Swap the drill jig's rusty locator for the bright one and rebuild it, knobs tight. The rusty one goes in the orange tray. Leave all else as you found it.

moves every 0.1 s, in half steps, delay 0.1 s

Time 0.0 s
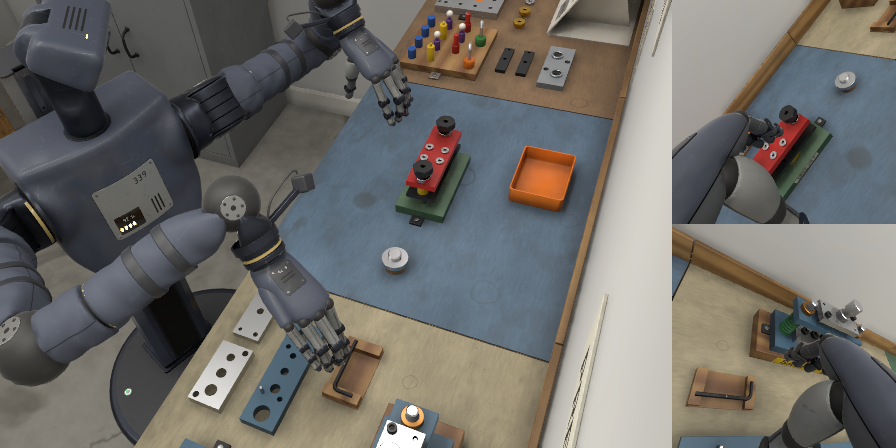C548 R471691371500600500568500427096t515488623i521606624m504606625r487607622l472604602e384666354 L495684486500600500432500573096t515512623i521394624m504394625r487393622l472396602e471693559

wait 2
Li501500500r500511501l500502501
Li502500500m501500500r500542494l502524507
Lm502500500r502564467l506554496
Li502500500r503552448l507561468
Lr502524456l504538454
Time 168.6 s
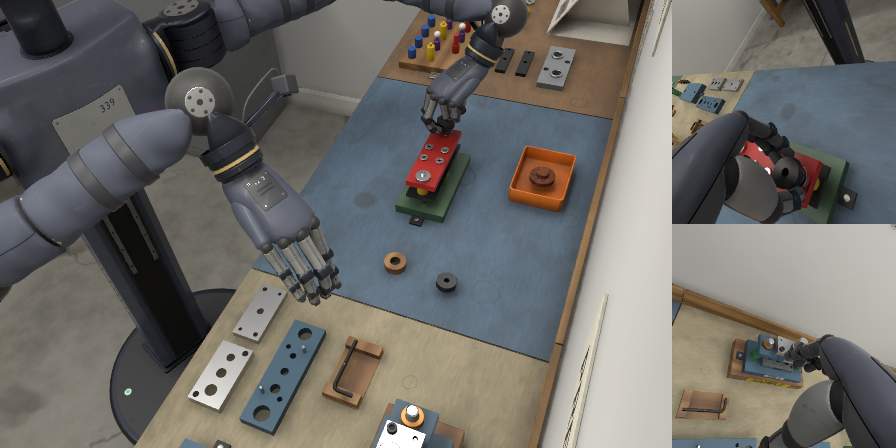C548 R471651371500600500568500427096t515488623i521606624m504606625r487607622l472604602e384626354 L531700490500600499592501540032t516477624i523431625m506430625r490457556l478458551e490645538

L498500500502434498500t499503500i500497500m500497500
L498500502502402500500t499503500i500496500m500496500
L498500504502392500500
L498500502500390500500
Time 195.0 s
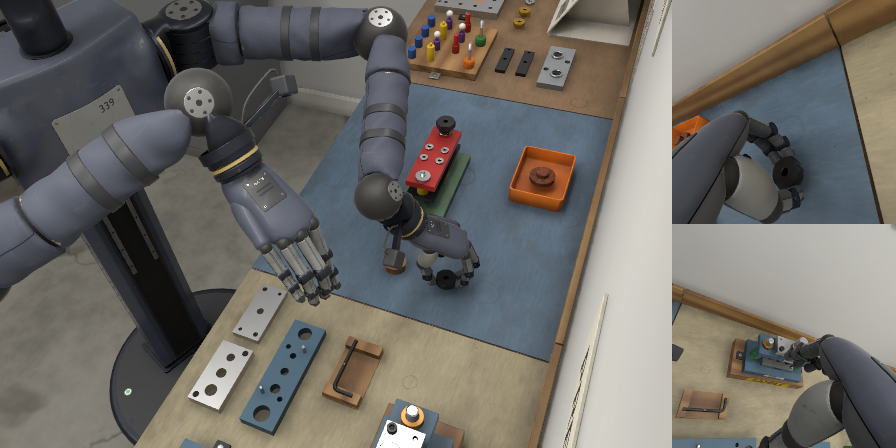C548 R471651371500600500568500427096t515488623i521606624m504606625r487607622l472604602e384626354 L522720413500600500400500502029t516475624i524431625m506430625r491460559l479460553e501650493

L491440564500492500500l500499498
Re500500500 L490442580500490500500r500499499e496470576
L490444588500490502500
L487446591500490502500r500499499l500499499
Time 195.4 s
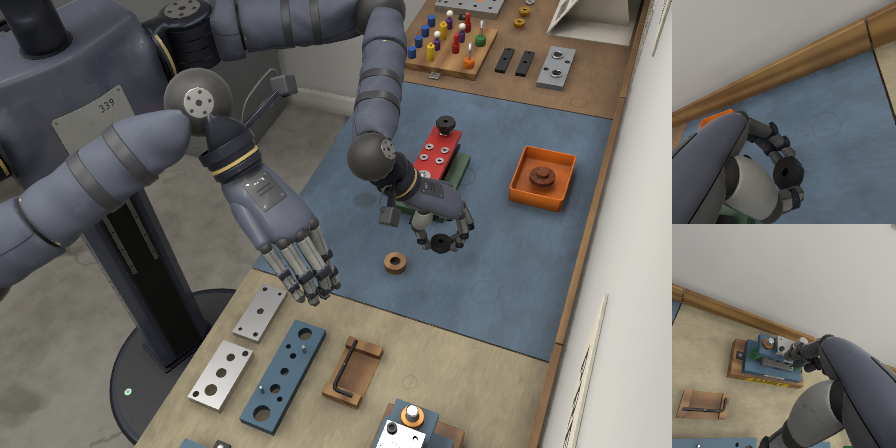C548 R470651371500600500568500427096t515488623i521606624m504606625r487607622l472604602e384626354 L521707428501600500400501496030t515475624i524431625m506430625r490459557l478459551e500644509

L487450591500488500500
L487456593502488500500
L489464592502490500500r499499499
L490476582502490500500
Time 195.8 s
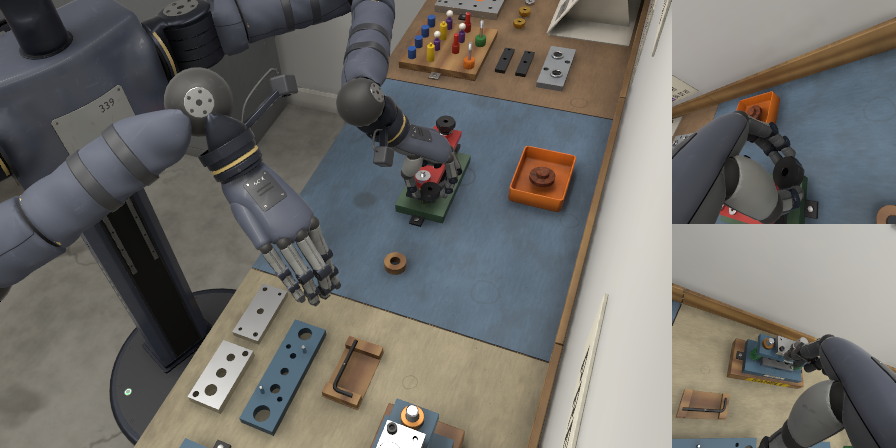C548 R470651371500600500568500427096t515488623i521606624m504606625r487607622l472604602e384626354 L518698446500600500401500488029t515475624i524431625m506430625r490458556l478458551e497643524

L493494560502492502500
L496510532
L497514512500498500500
hold
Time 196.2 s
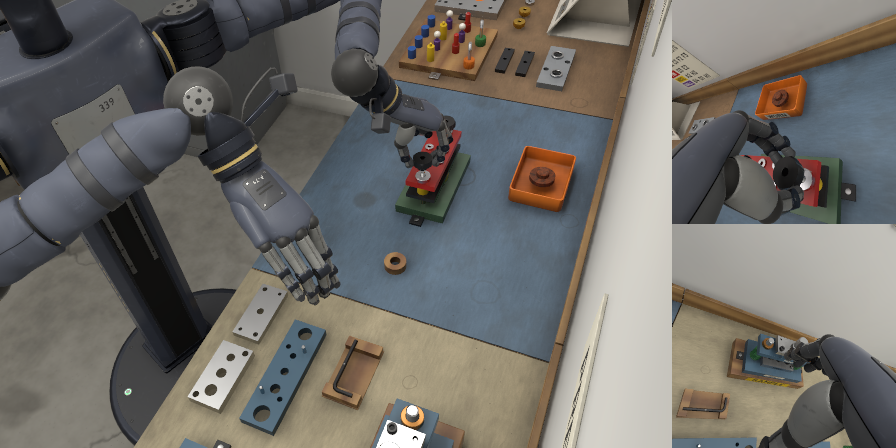C548 R470651371500600500568500427096t515488623i521606624m504606625r487607622l472604602e384626354 L516696459500600500401500483029t515475624i524431625m506430625r489458556l478458551e491644536

L500502500
hold
L500500500
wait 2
L502500498
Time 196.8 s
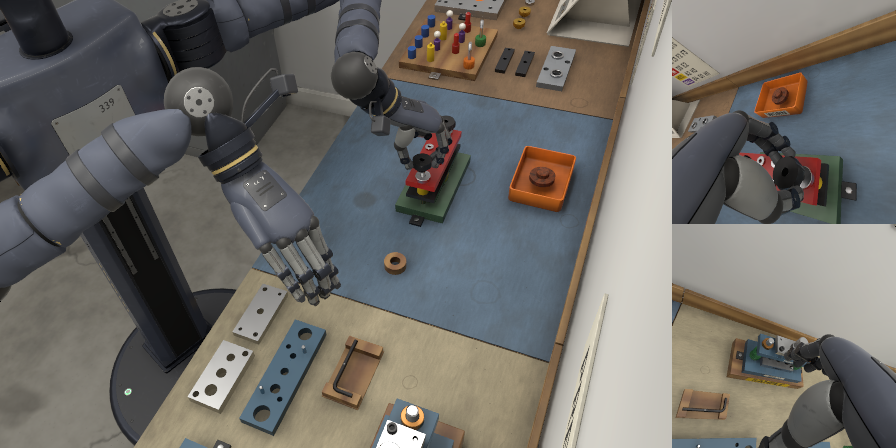C548 R470651371500600500568500427096t515488623i521606624m504606625r487607622l472604602e384626354 L516697459500600500402500483029t515475624i524431625m506430625r489458556l478458551e491644536

hold
L500500500t503479494r500499500
hold
hold
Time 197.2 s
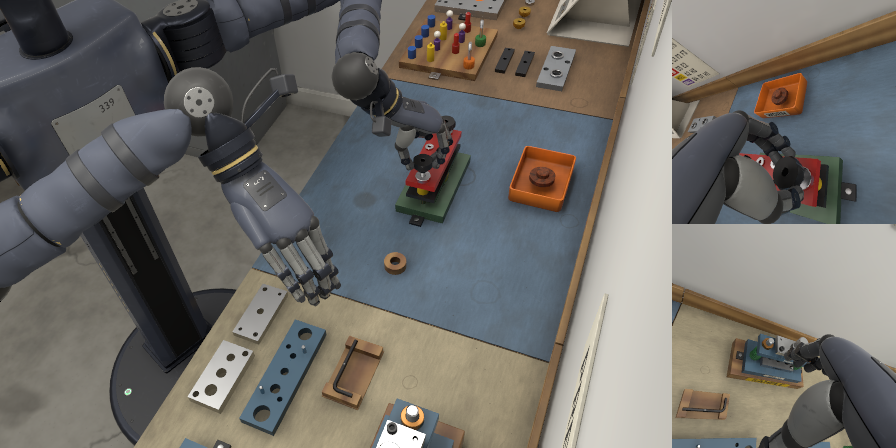C548 R470651371500600500568500427096t515488623i521606624m504606625r487607622l472604602e384626354 L517697459500600500402500483029t516475624i524431625m506430625r490457556l478458551e491644536

L500502500
L500506502
L500512502
L500514500
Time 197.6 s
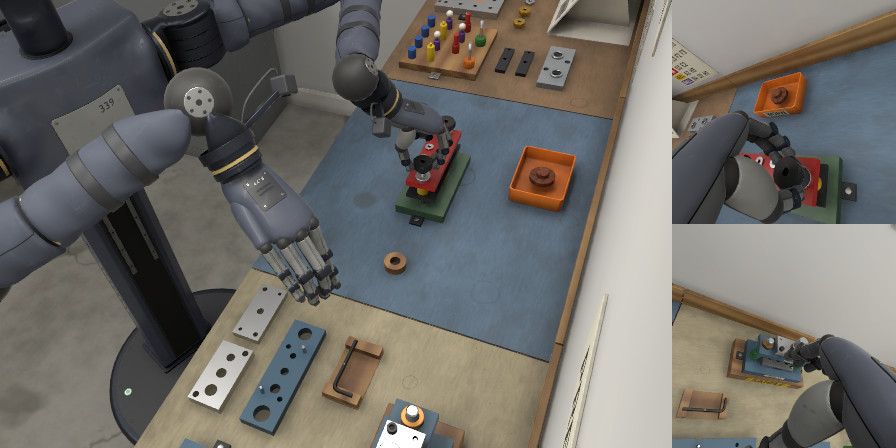C548 R470651371500600500568500427096t515488623i521606624m504606625r487607622l472604602e384626354 L517698459500600500402500483029t516475624i524431625m506430625r490457556l478458551e491645536

hold
hold
L498500498
hold
L500500500500508500500t500481495i498510498m500510497
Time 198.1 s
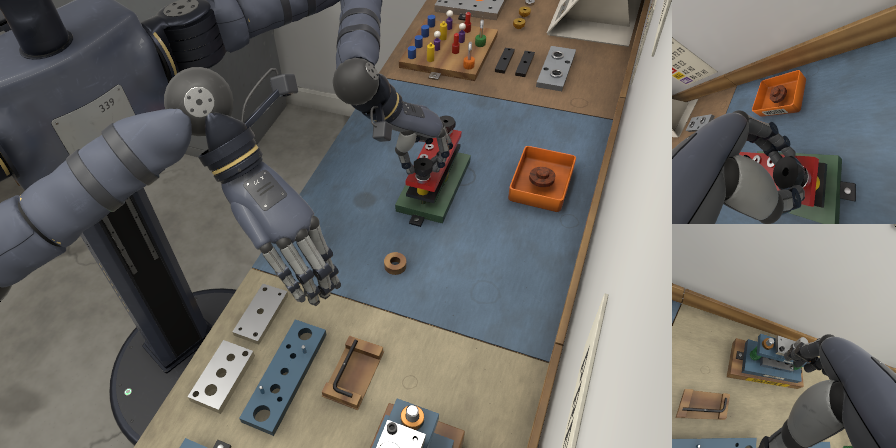C548 R470651371500600500568500427096t515488623i521606624m504606625r487607622l472604602e384626354 L517700460500600500402500482029t516475624i524431625m506430625r490457556l478458551e491645536

L500500498500546502500t500484496i498509498m500508497
L500500498500586502500t500486496i498508498
L498500500500600500500t501487497i499507498m500506497
L498500500500598500500t501488497i499506498m500506498
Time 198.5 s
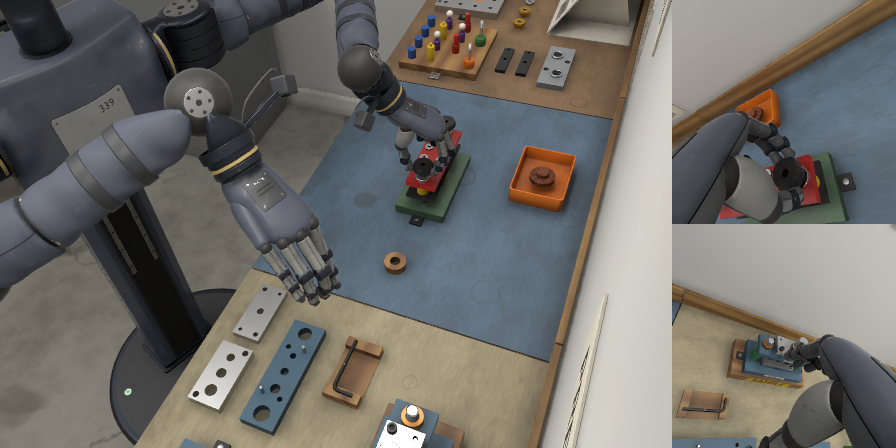C548 R470651371500600500568500427096t515488623i521606624m504606625r487607622l472604602e384626354 L517700459499600500403499526030t515476624i524432625m506431625r490457556l478458551e485646544

L500500500500592500500t501486497i499507498m500507498
L500500500498586500500t501482495i499509498m500509497e471508529
L500500500498582500500t501478494i499511498m500510497
L500500500498580500500
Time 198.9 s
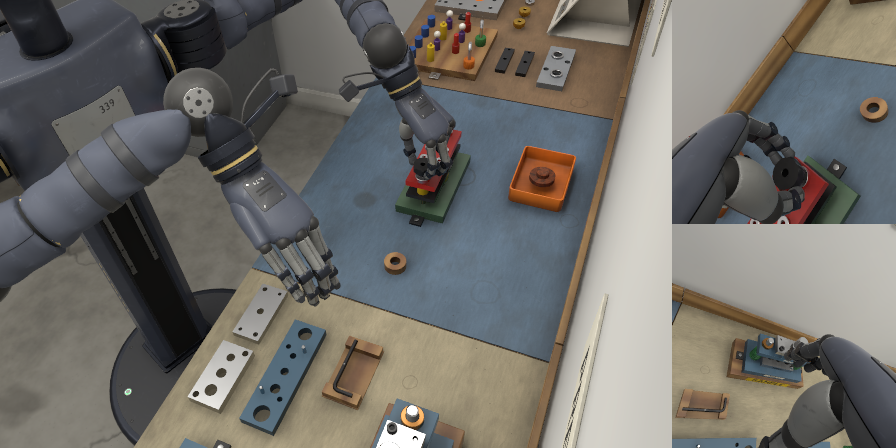C548 R470651371500600500568500427096t515488623i521606624m504606625r487607622l472604602e384626354 L517700460500600501441499581030t516476624i524432625m506431624r490457556l478458551e477647554

L500500498498578500500
L500500498500580500500t501481495i498509497m500508497
L500500498500586500500t500482496i498508498m500507498
L500500498500590500500t500484496i498507498
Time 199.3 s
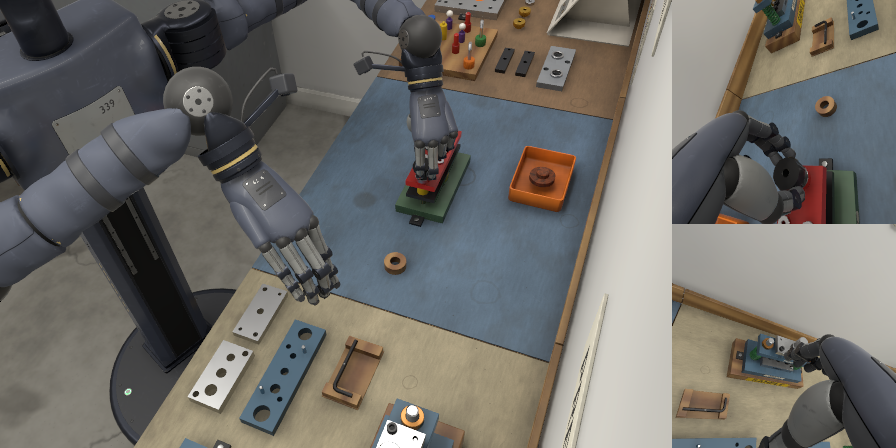C548 R470651371500600500568500427096t515488623i521606624m504606625r487607622l472604602e384626354 L517700460500600500498500600030t516476624i524432625m506431625r490457556l478458551e479647552

L500500498500598500500m500506498e549488440
L500500498500604500500t499486497i499506499
Re500498500 L498500498500576500500t499494499i500503499m500502499e539486440
L498500498502536500500t499501500i501500500m500499500
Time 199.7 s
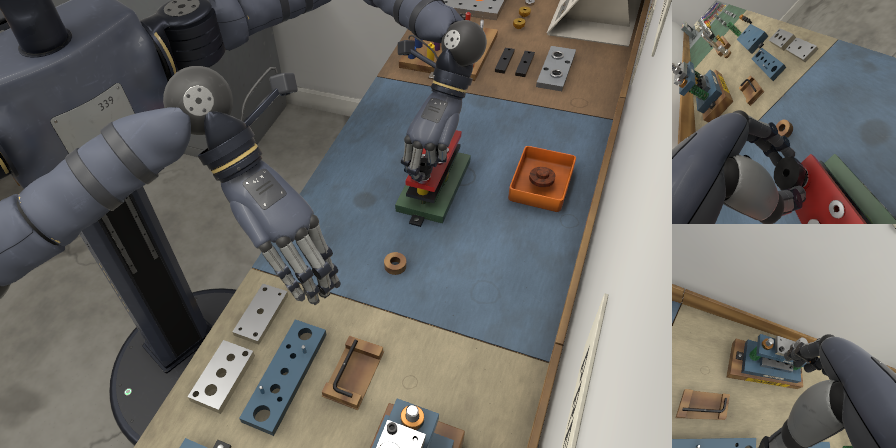C548 R471651371500600500568500427096t515488623i521606624m504606625r487607622l472604602e384626354 L517700460499600499567501575031t518477625i524432625m506432625r490457556l478458551e490645538

L498500498502478498500t499502500i500498500m500498500
L498502500502424500500t499503500i499497500m500497500
L498500502502402500500t499502500i499496500m500496500
L498500502500402500500t500502500
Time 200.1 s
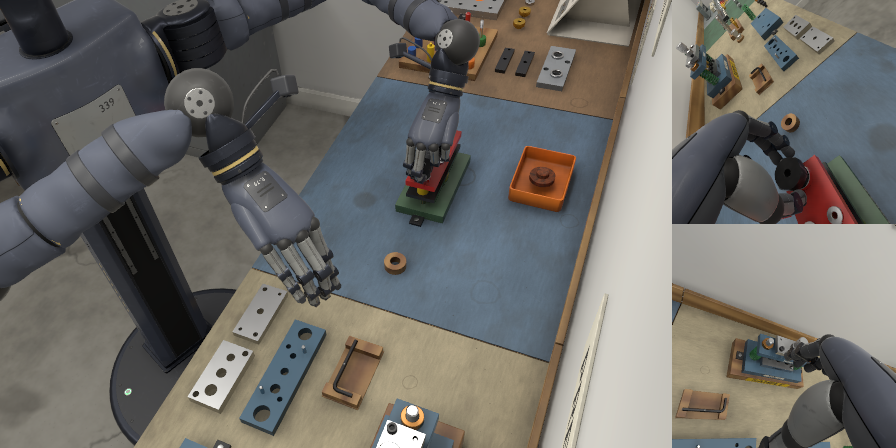C548 R471651371500600500568500427096t515488623i521606624m504606625r487607622l472604602e384626354 L517700459500600500539500592036t516481625i524429625m506429625r490457556l478458551e487645543

L498500500500410500500t500501500i500497500r500502502l500502502
L498498500500418500500t499500500r500503504l500501503
L498498498500420500500r500502507l501502506e475508525
L498500500500422500500m500499501l500500504
